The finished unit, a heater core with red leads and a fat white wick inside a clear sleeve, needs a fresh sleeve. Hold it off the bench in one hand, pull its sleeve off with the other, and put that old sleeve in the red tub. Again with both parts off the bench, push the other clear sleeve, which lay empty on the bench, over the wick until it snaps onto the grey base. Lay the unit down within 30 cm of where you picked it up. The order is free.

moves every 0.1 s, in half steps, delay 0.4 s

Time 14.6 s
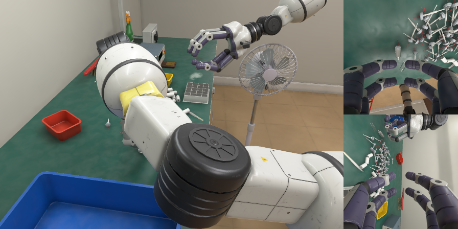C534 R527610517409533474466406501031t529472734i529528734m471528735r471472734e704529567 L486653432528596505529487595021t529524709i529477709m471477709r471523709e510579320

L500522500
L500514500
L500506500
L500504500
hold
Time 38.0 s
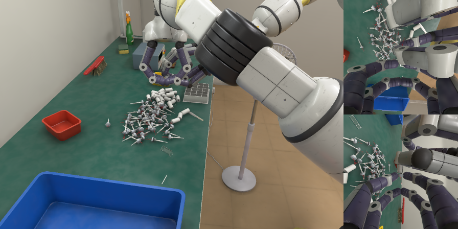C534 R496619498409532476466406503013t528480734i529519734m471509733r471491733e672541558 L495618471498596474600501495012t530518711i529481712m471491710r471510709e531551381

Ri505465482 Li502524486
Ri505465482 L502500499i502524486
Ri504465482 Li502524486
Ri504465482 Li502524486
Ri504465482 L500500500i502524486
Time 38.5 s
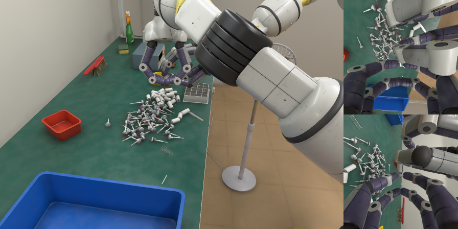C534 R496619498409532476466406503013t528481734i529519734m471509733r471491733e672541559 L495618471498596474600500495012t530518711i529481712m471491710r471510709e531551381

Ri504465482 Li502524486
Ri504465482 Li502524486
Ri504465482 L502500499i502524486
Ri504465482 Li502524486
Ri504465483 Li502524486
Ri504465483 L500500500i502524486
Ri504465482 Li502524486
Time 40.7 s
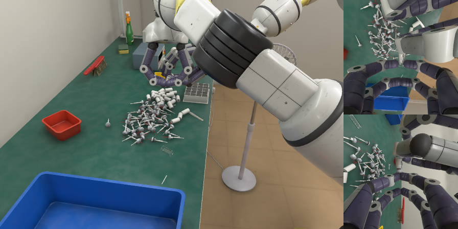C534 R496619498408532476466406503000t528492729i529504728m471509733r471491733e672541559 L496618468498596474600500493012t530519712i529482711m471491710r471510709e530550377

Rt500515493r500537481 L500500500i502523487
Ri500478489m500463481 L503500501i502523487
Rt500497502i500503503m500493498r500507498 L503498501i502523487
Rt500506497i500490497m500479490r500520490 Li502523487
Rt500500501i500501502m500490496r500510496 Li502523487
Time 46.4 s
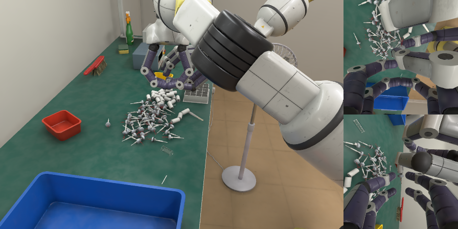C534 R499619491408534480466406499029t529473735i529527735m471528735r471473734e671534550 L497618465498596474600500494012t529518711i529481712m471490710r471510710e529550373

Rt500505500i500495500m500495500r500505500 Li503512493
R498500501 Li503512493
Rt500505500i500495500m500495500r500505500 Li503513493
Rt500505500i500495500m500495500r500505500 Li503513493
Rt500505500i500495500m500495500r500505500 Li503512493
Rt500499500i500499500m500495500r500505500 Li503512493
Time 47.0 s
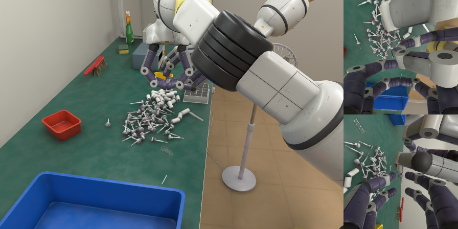C534 R499619491408534480466406499024t529476735i529525735m471525735r471475734e671534550 L497618465498596474600500494012t529518711i529481711m471490711r471510710e529550373

Rm500495500r500505500 Li503512493
Rm500495500r500505500 Li503513493
Rm500495500r500505500 Li503513493
Rm500495500r500505500 Li503513493
Rm500495500r500505500 Li503512493
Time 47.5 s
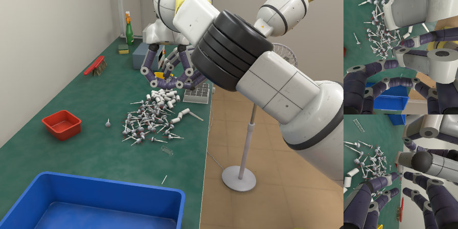C534 R499619491408534480466406499018t529478735i529522736m471518735r471482735e671534550 L497618465498596474600500494012t529518711i529481711m471490711r471510710e529550373

Rt500511496i500484494m500487494r500513494 Li503512493
Rt500520491i500471487m500475486r500525486 Li503513493
Rt500526488i500462481m500466480r500534480 Li503513493
Li503513493
R500500500 Li503512493
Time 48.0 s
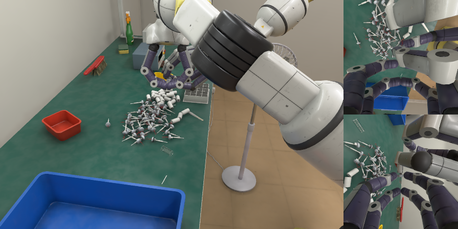C534 R499619491408534480466406499018t529477735i529521735m471512735r471489735e671534550 L497618465498596474600500494012t529518711i529481711m471490711r471510710e529550373

Li503512493
Li503512493
Li503512493
L501500497i503512493
L500500491i503512493e504488491
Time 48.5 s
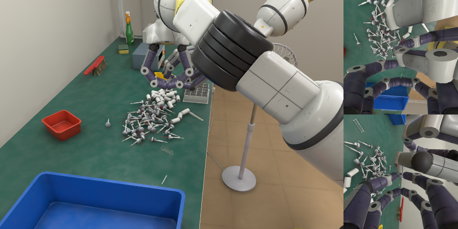C534 R498619491408534480466406499013t529480734i529519734m471510733r471491733e670534550 L497618465498596474600500494012t529519711i529481711m471490711r471510710e529550373

L500500487i502512493e507482487
L499500485i502512493e509480486
R499500503 L499500503i502512493e497506504
R500500504 L499500507i502512493
Li502512493
Li502512494
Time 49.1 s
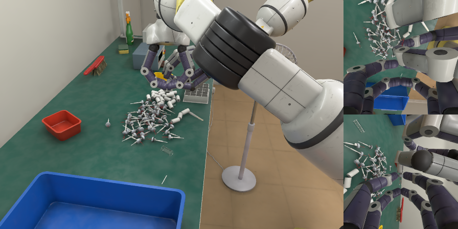C534 R498619491408534480466406499013t529480734i529519734m471510733r471491733e670534550 L497618463498596474600501494012t529519711i529481711m471490711r471510710e529548372

Li502512494
Li502512494
Li502512494
L501500502i502512494
L500500504i502512494
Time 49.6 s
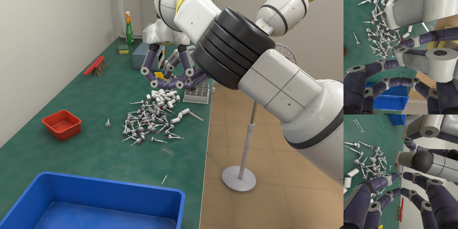C534 R499619491408534480466406499013t529480734i529519734m471510733r471491733e670534550 L497618464498596474600501494012t529519711i529481711m471490711r471510710e529548373

L499500507i502512494
L501500506i502512494
Li502512494
R500500500 L499500498i502512494
L499500498i502512494
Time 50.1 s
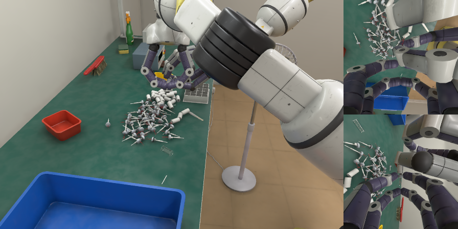C534 R498619491408534480466406499013t529480734i529519734m471510733r471491733e670534550 L497618465498596474600500494012t529519711i529481711m471490711r471510710e529549374

Li502512494
Li502512494
Li502512494
Li502512494
Rt501521491i500469486m500472486r500527486 L502502499i502512494
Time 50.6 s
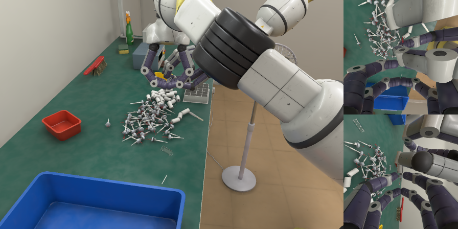C534 R498619491408534480465406499013t529480734i529519734m471510733r471491733e670534550 L497618465498596474600501494012t529519711i529481711m471490711r471510710e529549373

L501502497i502512494
L503500496500500504500i502512494
Rt500524489i500466483m500469483r500531483 L503500496501500511500i502512494
Rt500525489i500464483m500467482r500533482 L504500495503498514500i502512494
L503500496501498515500i502512494
R500500500 L500500496i502512494
L498502496500500496500i502512494
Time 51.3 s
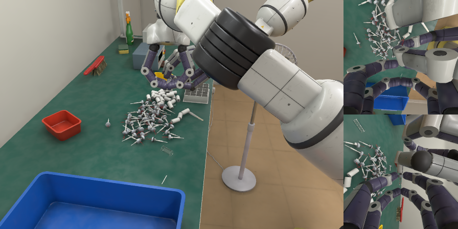C534 R498619491408534480465406499013t530480734i529519734m471510733r471491733e670534550 L497619464497596474600502494012t529519711i529481711m471490711r471510710e529548373

L495500496500500487500i501512493
L493500495498500483500i501512493
L496500497497502486500i501512494
Li501512494
L498502496499500498500i501512494
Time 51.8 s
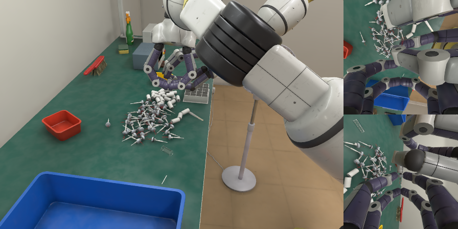C534 R499619491408534480466406499013t530480734i529518734m471510733r471491733e670534550 L497618464489596475599510495012t529519711i529481711m471490711r471510710e530546370

Li501512494
Li501511494
R500500500 Li501511494
L501500497
hold
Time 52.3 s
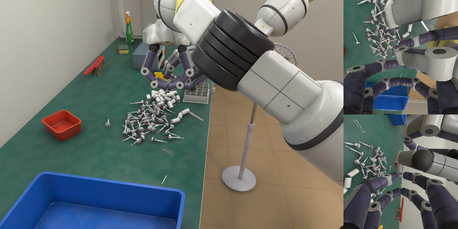C534 R499619491408534480465406499013t530480734i529518734m471510733r471491733e670534550 L497618464498597474600500494012t529519711i529481711m471490711r471510710e529549372

hold
R500500500
hold
Rm500468482r500532482 Lm500511494r500489494
Rm500469482r500531482 Lm500510494r500490494
Rr500530482 Lm500508494r500492494
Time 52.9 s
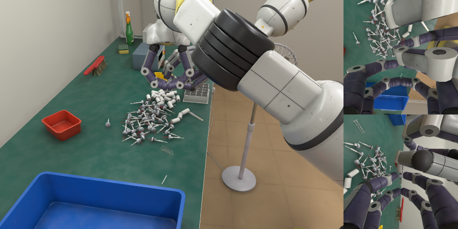C534 R498619490408534480465406499013t530480734i529518734m471510733r471491733e670534550 L497618463498596474600500494012t529519711i529481711m471490711r471510710e529549372

Rt500513495i500481493m500486492r500514492 Lt501488493i500518490m500516490r500484490
Rt500501500i500499500m500503500r500497500 Lt501484490i500524486m500522486r500478486
Rt500498500i500502500m500506501r500494501 Lt500483489i500525485m500523485
Rt500496500i500504500m500508501r500492501 Lr500477486
Rt500493499i500506499m500515501r500485501 Lm500523486
Rt500493500i500507500 Li501525485m500524486r500476486
Rt500497500i500503500m500509501r500491501
Rt500502501r500497501
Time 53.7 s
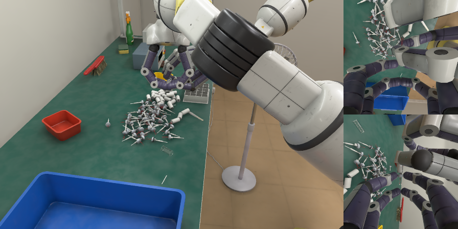C534 R498619491408534480466406499018t530478735i529521735m471513733r471487733e670534550 L497619463498596474600500494012t529519711i529481711m471491710r471510709e529549372

hold
hold
Rm500499500
Rr500501500
hold
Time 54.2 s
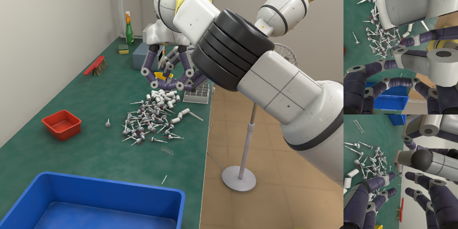C534 R498619491408534480466406499028t530473735i529526734m471527734r471473734e670534550 L497619463498596474600500494012t529519711i529481711m471491710r471510710e529549372

Rr500501500
hold
hold
R499500498
R498500496
R499500494
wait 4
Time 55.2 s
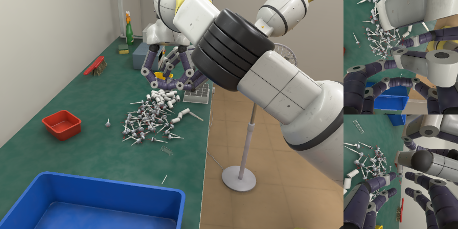C534 R498619490408534480466406499027t530474735i529526734m471526734r471474734e670534550 L497619463498596474600500494012t529519711i529481711m471491710r471510710e529549372

R502502499t500506499i500496500m500496500r500505500
R504502498
R504502498t500505500i500496500m500496500r500505500
Rt500504500i500496500m500496500r500505500
Rt500499500i500496500m500496500r500505500
Ri500501500m500496500r500505500
Ri500501500m500496500r500505500
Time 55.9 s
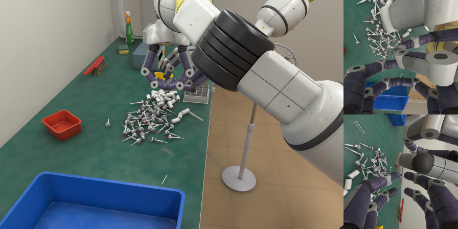C534 R499619489408534480466406499018t530479734i529523734m471523734r471478734e670534549 L497619463498596474600500494012t529519711i529481711m471491710r471510710e529549372

Rm500496500r500505500
Rm500496500r500505500
Rm500496500r500505500
Rm500496500r500504500
Rm500496500
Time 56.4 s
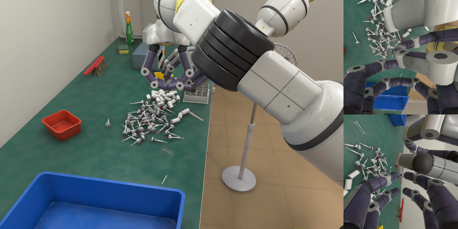C534 R499619489408534480466406499018t530478734i529522735m471517734r471486735e670534549 L497619463498596474600500494012t529519711i529481711m471491710r471510710e529549372

Rm500495500
Rt500505498i500492497m500493497r500508496
Rt500515494i500478491m500480490r500522489
Rt499500500i500499500m500498499r500502499
Rt500508497i500487496m500485494r500515494
Rt500517493i500474489m500472487r500528486
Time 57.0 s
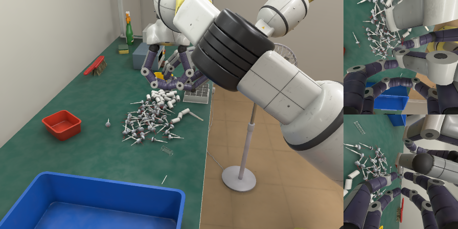C534 R499619489408534480466406499018t530478734i529522735m471513735r471489735e670534549 L497619463498596474600500494012t529519711i529481711m471491710r471510710e529549372

Rt500524489i500465483m500463480r500537480
Rr500536480
Rt500524489r500537480
Rm500464480r500536480
hold
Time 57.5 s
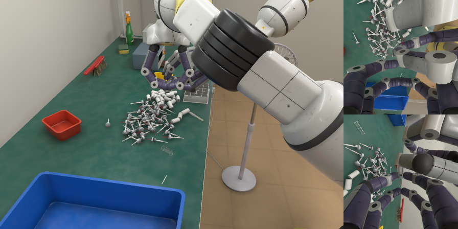C534 R499619489408534480466406499012t530481734i529518734m471510734r471491734e670533549 L497619463498596474600500494012t529519711i529481711m471491710r471510710e529549372

L499500498
L499500494
L497500490t500482488i500525486m500524485
L498502488
L499502489
L499502489
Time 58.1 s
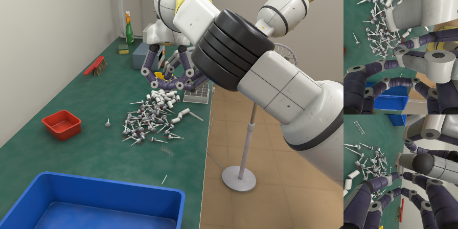C534 R499619489408534480466406499011t530482733i529518733m471510734r471492734e670533549 L497618463498596474600500494012t529519711i529481711m471491710r471510710e528549371

L498500492
L498500492
L499500494
hold
L499500498
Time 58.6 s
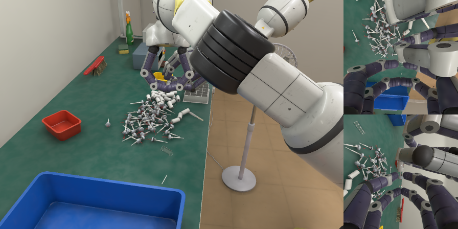C534 R499619489408534480466406499011t530482733i529518733m471510734r471492734e670533549 L497619460498597474600500494012t529518711i529481711m471491710r471510710e528549369

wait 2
L500502496
L500502491
L498500488
L498500488
L500500491
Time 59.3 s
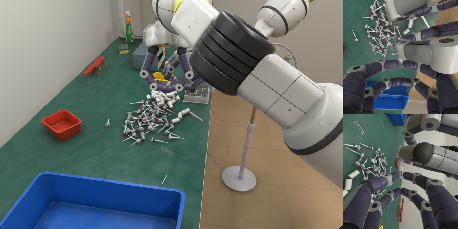C534 R499619489408534480466406499011t530482733i529518733m471510734r471492734e670533549 L496619459498596474600500494012t529518711i529481711m471491710r471510710e527549368

hold
L500500500
hold
hold
hold
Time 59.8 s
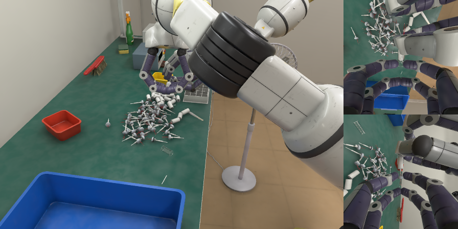C534 R499619489408534480466406499011t530482733i529518733m471510734r471492734e670533549 L496619457498597474600500494012t529518711i529481712m471491710r471510710e527549365

hold
L500500500500502500500
hold
hold
L500500496
L500500491
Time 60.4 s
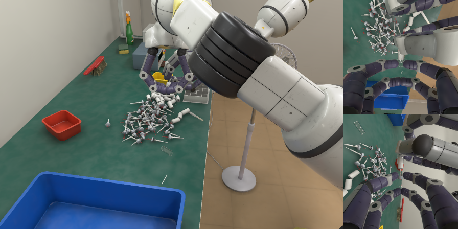C534 R499619489408534480466406499011t530482733i529518733m471510734r471492734e670533549 L496619457498596474600500494012t529518711i529481712m471491710r471510710e527549365

L498500492
hold
hold
hold
hold
L497500499500504500500
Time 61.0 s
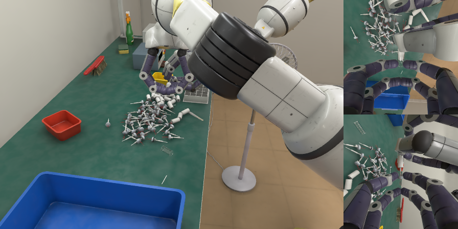C534 R499619489408534480466406499011t530482733i529518733m471510734r471492734e670534549 L496619456498597474600500493012t529518711i529481712m471491710r471510710e526548364

L497500499500506500500
L497500504500506500500
L500500509
L502500512i499526484
L501500511
L501500506
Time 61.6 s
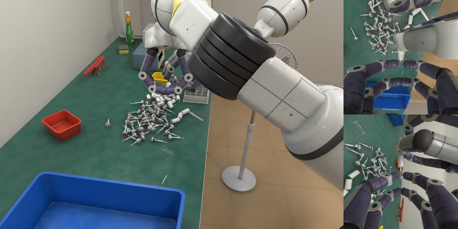C534 R499619489408534480466406499011t530482733i529518733m471510734r471492734e670533549 L496619456497597474600500490012t529518711i529481712m471491710r471510710e526549363

hold
L501500502501500502500
hold
hold
hold
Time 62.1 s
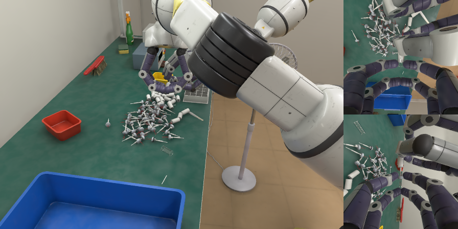C534 R499619489408534480466406499011t530482733i529518733m471510734r471492734e670533549 L496619458497596474599500489012t529518711i529481712m471491710r471510710e527549366

L500500496
L500500491
hold
hold
hold
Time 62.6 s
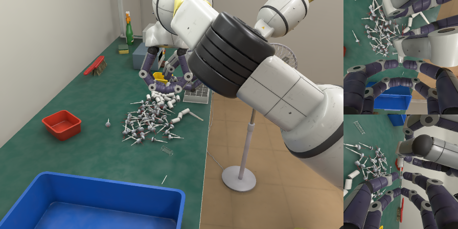C534 R499619489408534480466406499011t530482733i529518733m471510734r471492734e670533549 L496619458496597474599501489012t529518711i529481712m471491710r471510710e527549365

L500500496t501483490i499526484
L498500492i499526484
L498500492i499526484
Lt500483489i499526484
Li499526484
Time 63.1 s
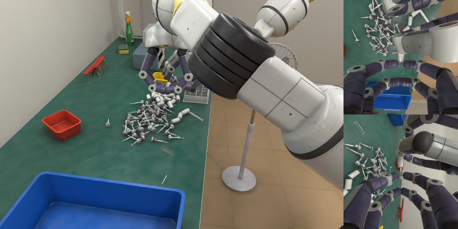C534 R499619489408534480466406499011t530482733i529518733m471510734r471492734e670534549 L496619457496597474599501489012t529518711i529481712m471491710r471510710e526549364

Li499526484
Li499526484
L500502496i499526484
L498502492i499526484
hold
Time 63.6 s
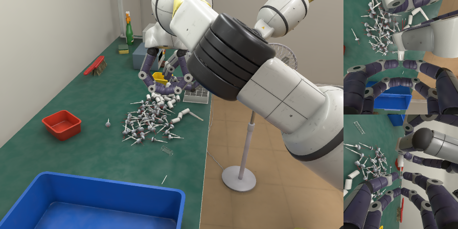C534 R499619489408534480466406499011t530482733i529518733m471510734r471492734e670534549 L496619456496597474599501489012t530518711i529481712m471491710r471510710e526549363

hold
hold
hold
hold
L500500504
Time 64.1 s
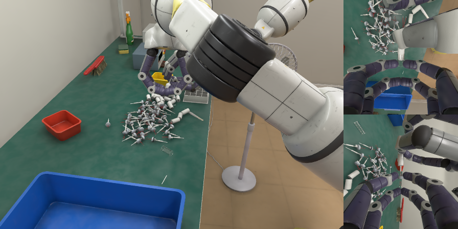C534 R499619489408534480466406499011t530482733i529518733m471510734r471492734e670534549 L495619454496597474599501489012t530518711i529481712m471491710r471510710e526549362

L500498509
L501498511
L501500511e506494517
L499500512
L500498513
L502500512
L502500512
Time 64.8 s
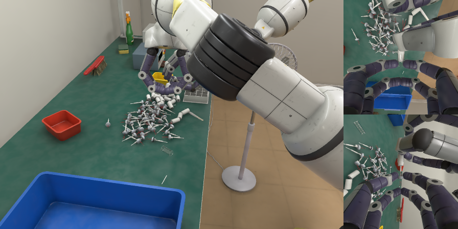C534 R499619489408534480466406499011t530482733i529518733m471510734r471492734e670533549 L496619456496597474599501489012t530518711i529481712m471491710r471510710e526549363

L501500511
L500500509
L499500507
hold
hold
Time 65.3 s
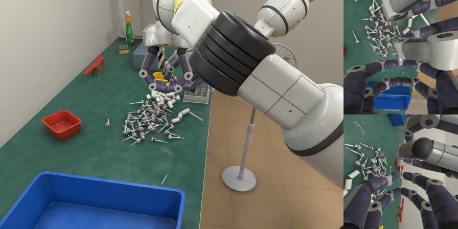C534 R499619489408534480465406499011t530482733i529518733m471510734r471492734e670533549 L496619459497597474599501489012t530518711i529481712m471491710r471510710e527548367

hold
hold
L499500503
L498500505
L498500510
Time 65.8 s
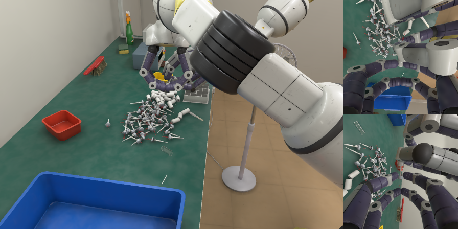C534 R499619489408534480466406499011t530482733i529518733m471510734r471492734e670533549 L496619461496597474599501489012t530518711i529481712m471491710r471510710e528549369

L499500512
L500498513
L502498512
L501500511
L499500507
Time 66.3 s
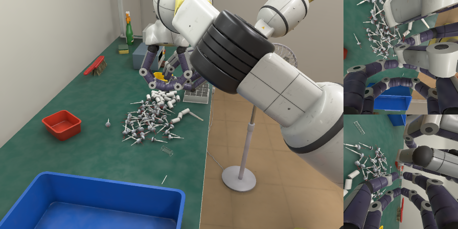C534 R499619489408534480466406499011t530482733i529518733m471510734r471492734e670533549 L496619462497597474599501489012t530518711i529481712m471491710r471510710e528549370

L500500504
hold
hold
hold
L500500500t500491495i500514492m500513493r500487493
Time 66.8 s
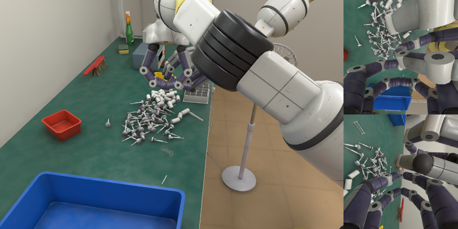C534 R499619490408534480466406499011t530482733i529518733m471510734r471492734e670533549 L496618465497597474599501489012t530518711i529481712m471491710r471510710e529549373

L502500499t500499500i500501500m500501500r500499500
L504498498t500502500i500498500m500498500r500502500
L504498498t500505500i500495500m500496500r500504500
L502500499t500511499i500489499m500486499r500513499
Lt500510499i500491499m500484500r500515500
L499502494t500505499i500496499m500487500
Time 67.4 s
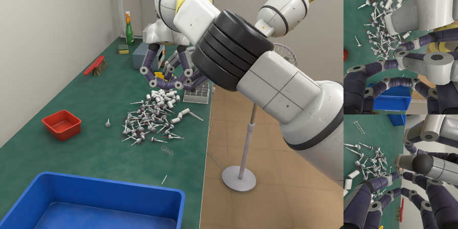C534 R499619489408534480466406499011t530482733i529518733m471510734r471492734e670534549 L496619465496597474599501489012t530518712i529481712m471490711r471510711e529549373

L498500488
L498500479t500499500
L496500475
L497502472
L497502472
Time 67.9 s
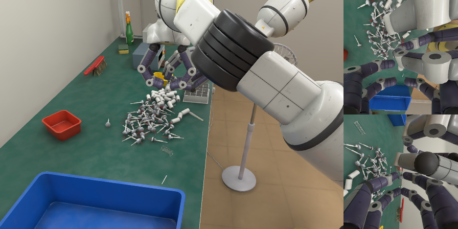C534 R499619489408534480466406499011t530482733i529518733m471510734r471492734e670534549 L497618464496597474599501489032t530529711i529471711m471474711r471526711e528549372

L497500472
L497502477e499492480
L498508483e496498488
L497514490e495504494
L498518496
